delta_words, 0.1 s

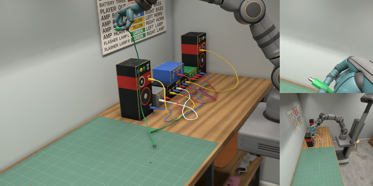R -87 212 1188, -39 85 -36, -72 -3 69, 3, tips 16 27 90, 16 48 92, 6 38 54. Base. Camera 664, -3 35 93, 100 7 0

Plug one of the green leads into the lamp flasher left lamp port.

R close 3t500504499i501495497m500500500 B500500500
